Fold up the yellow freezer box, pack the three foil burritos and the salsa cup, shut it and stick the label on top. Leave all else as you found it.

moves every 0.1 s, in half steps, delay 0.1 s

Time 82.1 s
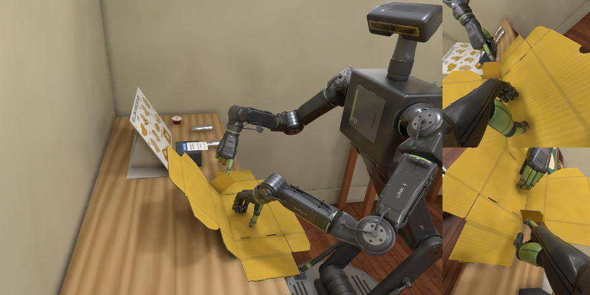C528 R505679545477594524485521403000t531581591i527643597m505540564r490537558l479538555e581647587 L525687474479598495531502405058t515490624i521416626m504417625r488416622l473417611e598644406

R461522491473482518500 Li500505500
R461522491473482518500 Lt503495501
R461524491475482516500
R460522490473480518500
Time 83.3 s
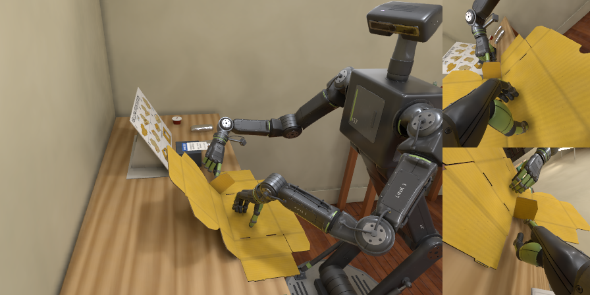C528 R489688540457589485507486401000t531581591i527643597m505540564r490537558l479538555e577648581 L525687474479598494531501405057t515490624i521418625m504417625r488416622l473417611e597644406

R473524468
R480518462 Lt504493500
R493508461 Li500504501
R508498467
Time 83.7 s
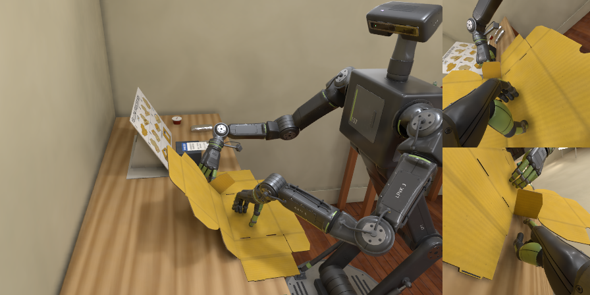C528 R484692533457589484507486401000t531581591i527643597m505540564r490537558l479538555e573647575 L525687474479598494531501405054t516487624i521418625m504417625r488416622l473417611e597644406

R519490479
R525486489 Lt502498501
R526484494i501502498
R527482498 Lt501499501i501502500
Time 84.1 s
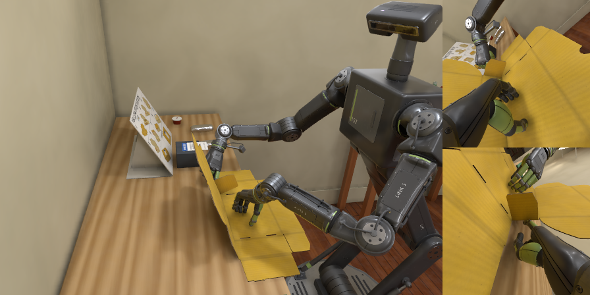C528 R489690530457589485507486401000t531581591i526642598m505540564r490537558l479538555e577650576 L525687475479598494531501405053t516486624i521419625m504417625r488416622l473417611e597644406

R526482499i501502498 Lt501500501
R518486500i501503497 Lt501501500
R511492501i502503496 Lt501502500i501502500
R503494497i504504495 Lt500503500i500501500
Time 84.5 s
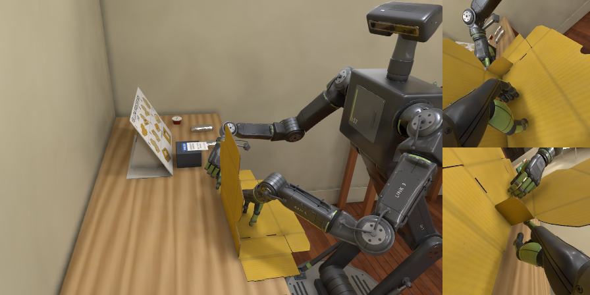C528 R492687531457589485506487401000t531581591i525643598m505540564r490537558l479538555e580651579 L525687475480598494531501405053t516486624i521419625m504417625r488416622l473417611e597644406

R497496497i506504494
R496498495i507504493 Lt500503501i500500501
R493500498i506503495 Lt500504501l499498498
R490500506i504502496 Li500499500
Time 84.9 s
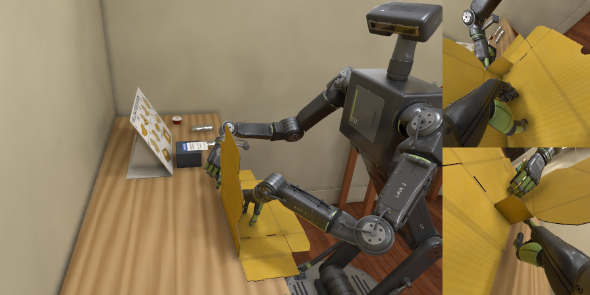C528 R491687531457589485506486401000t531581591i530645594m505540564r490537558l479538555e579650578 L525687475480598494531501405053t516487625i521420626m504417625r488416622l473416611e597644406

R491500521i501501500 Lt499505500i500498500l500500499
R501502541497502500500i496498504 Ll500499499
R520500554492504496500 Lt499506500i501498500l500499500
R548502556488506495500 Lt499507500i501497500
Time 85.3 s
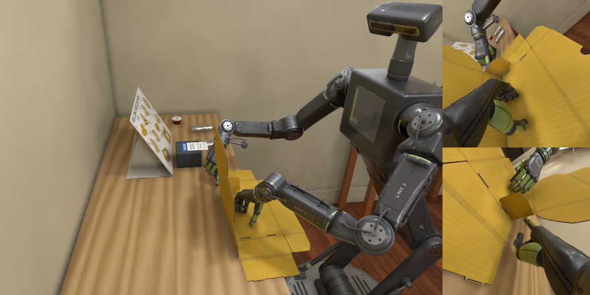C528 R492688539458589483505483402000t531581591i528645596m505540564r490537558l479538555e581650582 L525687475480598494531501405053t516486624i521419625m504417625r488416622l473415609e597644406

R571502550485510492500i498499501 Lt499507500
R589504543481512490500i499499501 Lt499508500i501496500
R597506531481512490500e600526531
R599510515481512490500e602524518 Lt498509500i501495501
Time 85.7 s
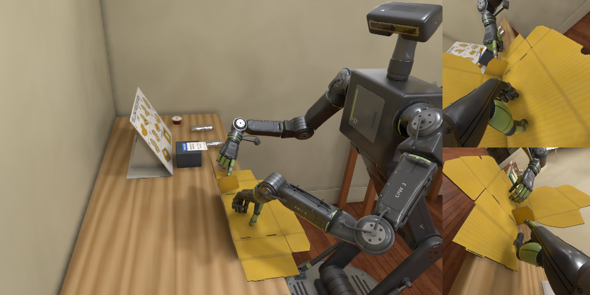C528 R508689548462589475497472404000t531581591i527644597m505540564r490537558l479538555e594653590 L525687475480598494532501405053t516487624i521419625m504417625r488416622l472414609e597644406

R597514499480512488500e600520507
R596520484480512488500 Lt499508500i501495501
R596524471481510490500 Li501495500
R595524464481510490500 Lt500503500
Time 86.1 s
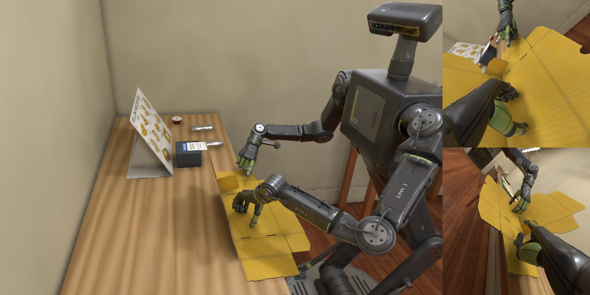C528 R532693546466587464484457411000t531581591i527643597m505540564r490537558l479538555e622659591 L525687474479598495532502405060t514493624i521418626m504417625r488416622l472414609e598645406

R595524461481510490500 Lt501502500
R594526462481512490500 Lt501501500
R597526463481512490500
R597526463481510490500t500500499 Lt501500500
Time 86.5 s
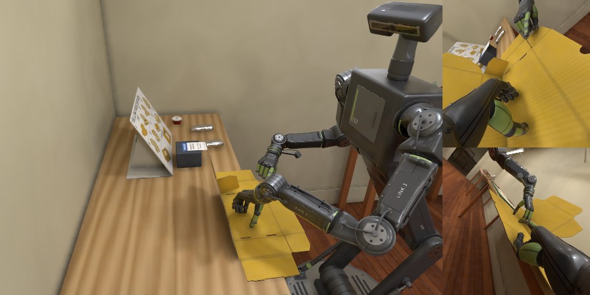C528 R551698538469584455474447419000t531581591i527643597m505540564r490537558l479538555e639659586 L526687474479598494532501405060t514492624i521417625m504417625r488416622l472414609e598644406

R591530462482510491500t500498499 L503520495t502500500
R579538460485508492500t500500498e566484460 Lt502499500
R560546457489506493500t500500499e540486485
R535554455493504495500t500501500e511496501 Lt502499500
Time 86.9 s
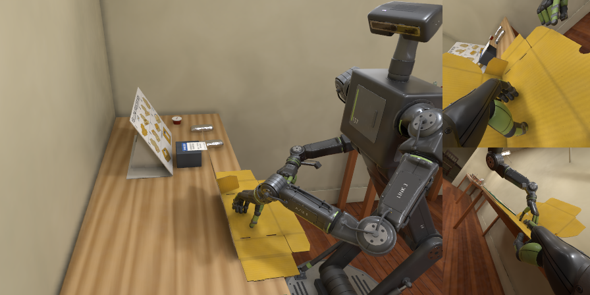C528 R572707528470579447465439429000t531581589i527643597m505540564r490537558l479538555e660655576 L526687474479598494532501405059t514491624i521416625m504417625r488416622l472414609e598644406

R506552458e486510493 Li501497501
R479536463499500498500e470518489 Lt503498501
R464514467t500500501e465516499
R465488474502500499500e475510508
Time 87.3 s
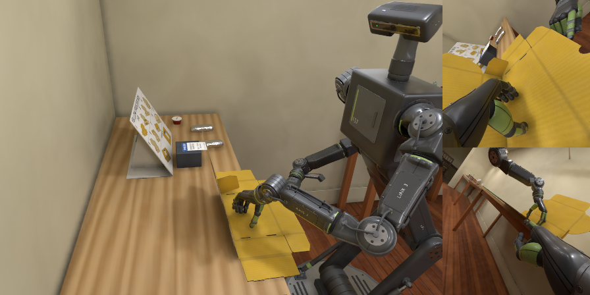C528 R571714520471579446463438430000t531581589i527643597m505540564r490537558l479538555e656657575 L526687474479598495531502405059t514491624i521416626m504417625r488416622l472414609e598644406

R475470477506502495500 Lt503498500i501498500
R490454472512504492500
R500442466518506490500i500501498 Lt504497500
R505438462521508488500i500503496e514492507 Li501498500
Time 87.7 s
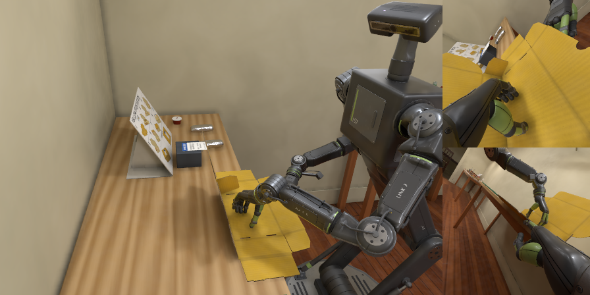C528 R567708515474584452459445427000t531581590i527642598m505540564r490537558l479538555e653658578 L526687474479598495531501405059t514491624i521416625m504417625r488416622l472414609e598645405

R503438458522508486500r500501500e511504473 Lt504496500
R495438457527510482500i500503496l499500500e500516450 Lt504495500
R483440462530514480500i500503496e479526442
R467442470529518481500i499506493l499500500e454534439 Li501499501
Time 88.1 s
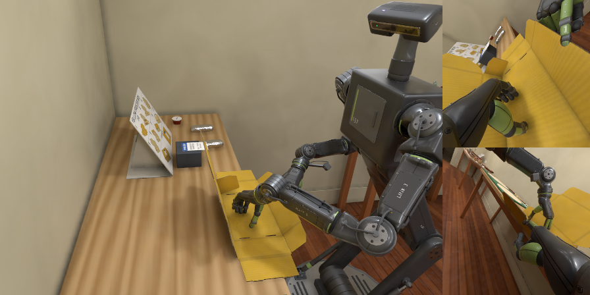C528 R568694506482595473447468422000t531581590i528641599m505540564r490538558l478538554e654660571 L525687474479598494531501405059t514490624i521416625m504417625r488416622l472414609e598644405

R457450477526520481500i497506493l501500500e429538445 Lt505495501
R448464479524522479500i494506493r500499500e405538452
R445480481523522478500i492506492e391530461
R446494483523520478500i491506493e388520464 Li502500500
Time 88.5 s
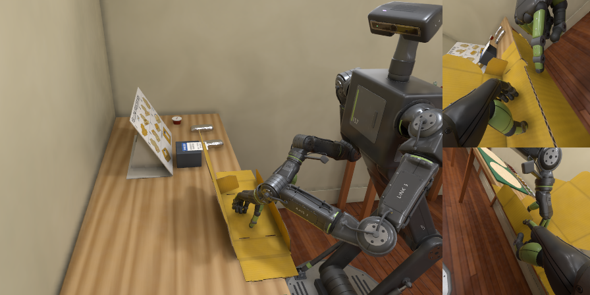C528 R559686502494600494433491427000t531581590i527643596m505540564r490538559l479538554e635667561 L525687474479598494532501405058t514489625i521416626m504417625r488416622l472414609e598644405

R453502488522516479500i491503496e400510469 Lt506496500
R472504495514510486500i494500500
Ri496498502 Li502501500
R493506504i498497504 Li502502500
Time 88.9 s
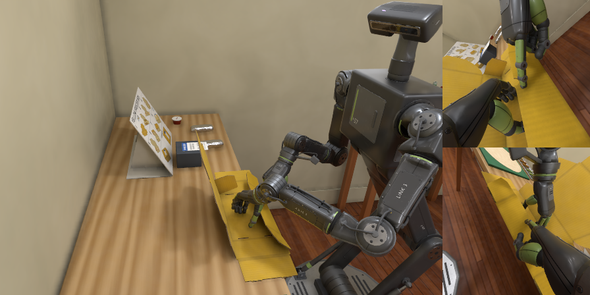C528 R554685500502600503428503431000t531581590i524645595m505540564r490537559l479538554e623668558 L525687474479598494532501405057t514489625i521415626m504417625r488416622l472414609e598644406

Ri500496505 Lt506497500
Ri502495505
Ri502496503 Li502503500
R498510504505502493500i501498502 Lt507497500
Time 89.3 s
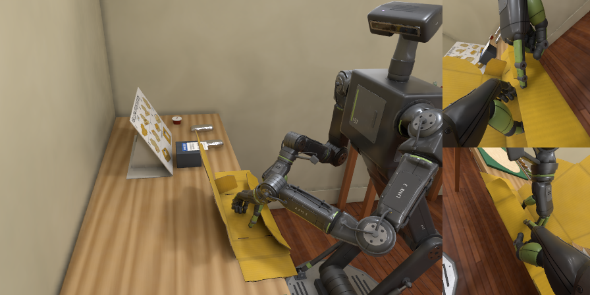C528 R553685501501600502427502431000t531581590i528643597m505540564r490537559l479538554e623668558 L525687474479598494532501405058t514489624i521416625m504417625r488416622l472414609e598644406

R500510503i499498502
Ri497498503
Ri495497503 Li502503500
Ri494497504
Ri493497504 Li501504501
Ri492497504
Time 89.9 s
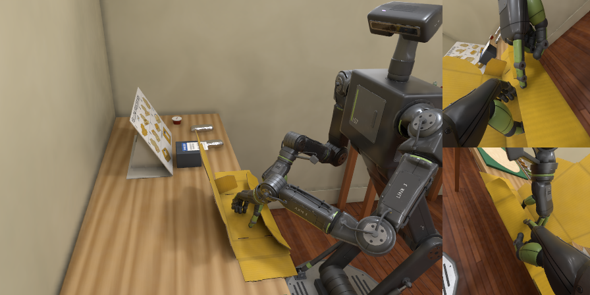C528 R553685501502600502427503431000t531581590i527644597m505540564r490537559l479538554e623668558 L525687474479597494532501405058t514489624i521416625m504417625r488416622l472414609e598644406

Lt508497500
Ri494499500
Ri496504494
Ri497504494 Li502504500
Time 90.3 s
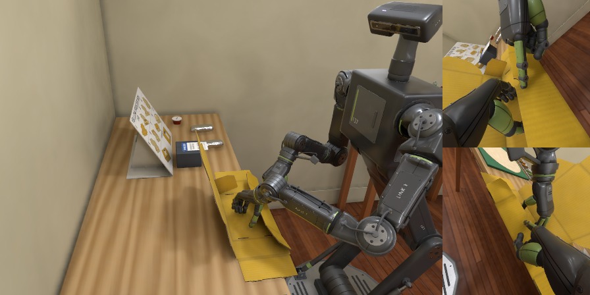C528 R553685500502600502428503431000t531581590i525644597m505540564r490537559l479538554e623668558 L525687474479598494532501405057t515489624i521416626m504417625r488416622l472414609e598644406

Ri499503495
Ri500501498 Lt506497500i502504499
Ri500499501 Lt505497500
Ri500497504
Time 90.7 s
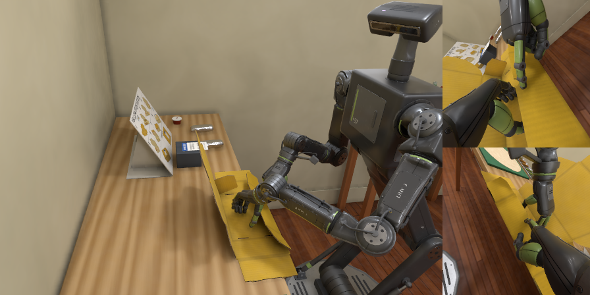C528 R553686501502600503428503431000t531581590i527645594m505540564r490537559l479538554e623668558 L525687474479598494532501405057t516489624i521417625m504417625r488416622l472414609e598644406

Ri499496505
Ri498496505 Lt504497500
Ri497496505 Li501503501
Ri496496505 Lt504498501i500503501
Ri495496505
Ri494496504
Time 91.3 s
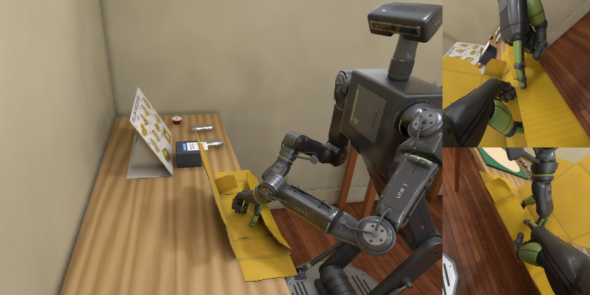C528 R553685501502600502427503431000t531581590i527643597m505540564r490537559l479538554e623668558 L525687474479598494531501405056t516489624i521418626m504417625r488416622l472414609e598644406

hold
Ri494497504 Lt504498500
hold
Ri495497504 Li501502500
Ri496499500
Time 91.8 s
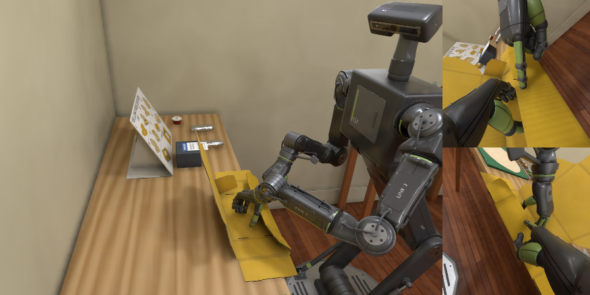C528 R553685500502600502428503431000t531581590i526643597m505540564r490537559l479538554e622668558 L525687474479598494531501405056t515489624i521418626m504417625r488416622l472414609e597644406

Ri498504494
Ri499504494
R501508504500500497500 Lt503499500
R516504510492496506500i500504494e518494553
R534502516485490516500e543486584 Li501501500
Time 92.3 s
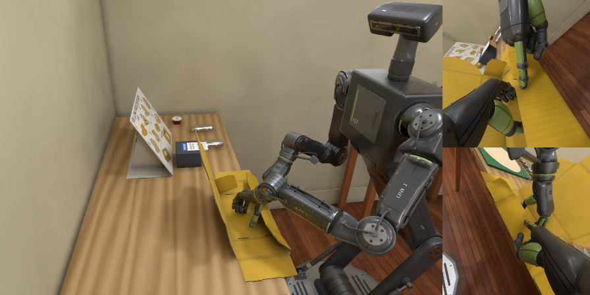C528 R554686501500600501428501431000t531581590i526644596m505540564r490537559l479538554e624668563 L525687474479598494531501405056t515489624i521418625m504417625r488416622l472414609e597644406

R545506519480484517500i501504494
R549512521482482516500i502504494 Lt503498501
R542514528489484509500
R533512535498488501500
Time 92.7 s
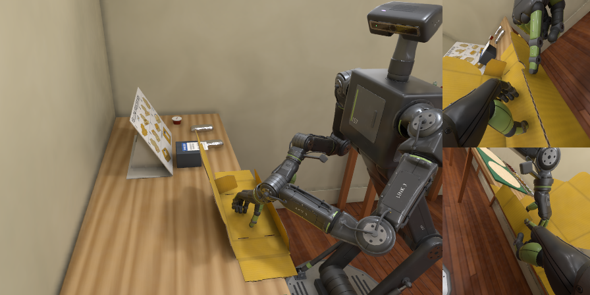C528 R563687505488598487438482424000t531581590i527647592m505540564r490537559l479538554e637662581 L525687474479598494532501405057t515489624i521418625m504417625r488416622l472414609e597644406

R520506548508490494500i499500500 Li501500500
R509502560514490488500i499499501
R496500572518490487500i499499501 Lt503499500
R483500585521490488500 Li501500501
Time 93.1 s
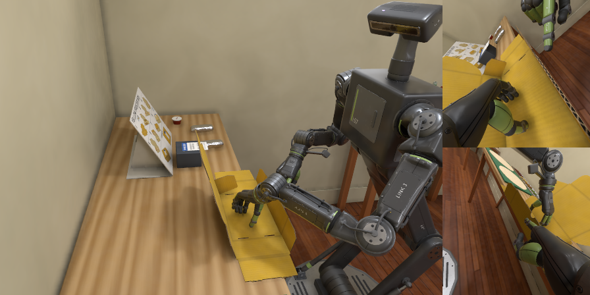C528 R567688517494600492444490418000t531581590i527646594m505540564r490537559l479538554e633656594 L525687474479598493532500405056t515489625i521418625m504417625r488416622l472414609e597644406

R474500593522488486500e450464561
R468500595522488486500e451460557 Lt502499500
R467502597521488488500e456454556
R468502598521488488500e460452552 Li501499500
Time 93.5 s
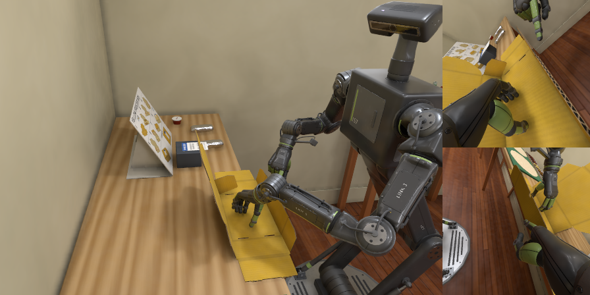C528 R561688538503600509451509413000t531581590i526644596m505540564r490537559l479538554e623647607 L525687474479598494532501405056t515489624i521418626m504417625r488416622l472414609e598644406

R468502598521488488500e464454544
R472500587519488489500e469460534 Li501498500
R482500550
R493500514503498497500
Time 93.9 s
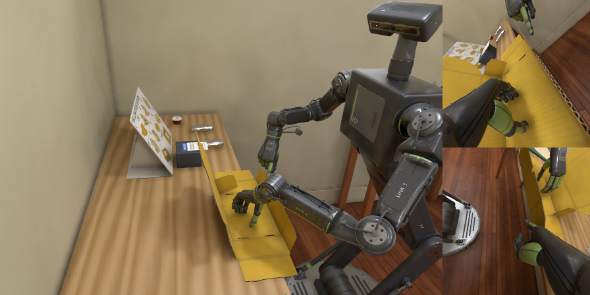C528 R556688557510597522460524412000t531581590i526644596m505540564r490537559l479538554e617639614 L525687474479598494532501405057t515490624i521418625m504417625r488416622l472414609e598644406

Lt502498500
Li501497500
hold
hold
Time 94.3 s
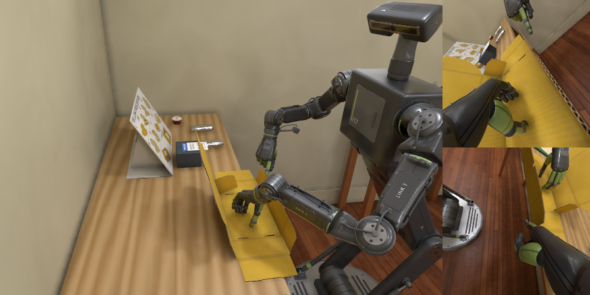C528 R555688559511597523461526412000t531581590i526644596m505540564r490537559l479538554e617639614 L525687474479598494532501405057t515489624i521418625m504417625r488416622l472414609e598644406

Li502498501
R500500497 Lt502499501
Li502497501
hold
R499500498
hold
R479490494
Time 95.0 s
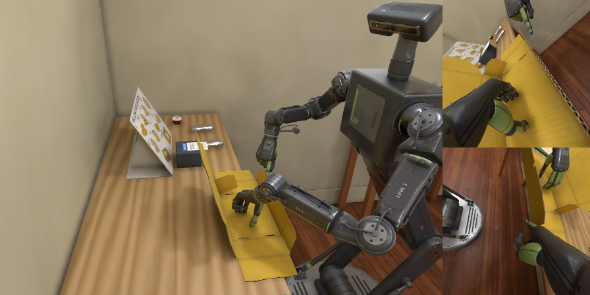C528 R555689559511597523461526412000t531581590i526644596m505540564r490537559l479538554e617639614 L525687474479598494532501405056t515489625i521418626m504417625r488416622l472414609e598644406

R451476489503498500500 Lt501499500
R435472482504494499500
R431476477505492496500 Li501496500
R439476468506492498500i501504495
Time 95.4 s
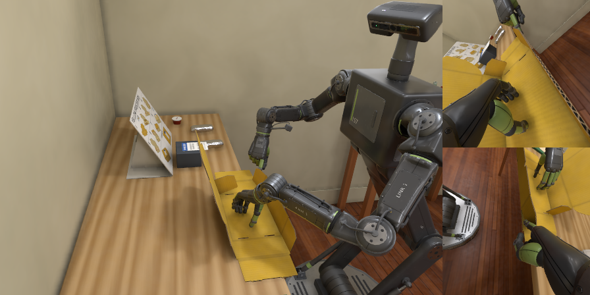C528 R545684556510596526464528411000t531581590i527644597m505540564r490537559l479538554e607641611 L525687474479598494532501405056t515489625i521418626m504417625r488416622l472414609e598644406

R448472457509490498500
R460466447510488497500i499504494 Lt501500500
R475462440513488497500i498504494
R493464436515486496500i498504494
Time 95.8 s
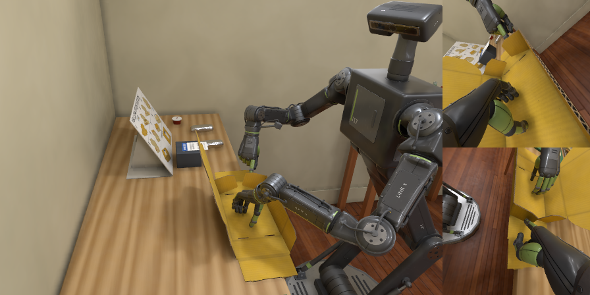C528 R534678547511594534472535411000t531581590i527645595m505540564r490537559l479538554e590643601 L525687474479598494532501405056t515489624i521418625m504417625r488416622l472414609e598644406

R508466433515484493500i499504494e439492452
R522472439515484493500i501504494e443478467 Li501495500
R533480446515484493500i503503494e451472479
R538490458512486492500i506503495e465480483
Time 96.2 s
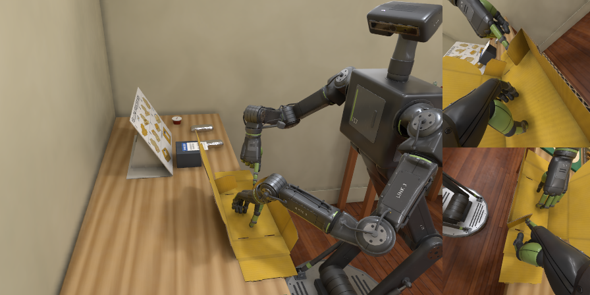C528 R538671532510587548486549414000t531581590i525649590m505540564r490537559l479538554e573639589 L525687474479598494532501405056t515489624i521417625m504417625r488416622l472414609e598644406

R538498470508488494500i507502495
R530502483505492496500i507502495
R521502490i503501497
R512502495i499502497
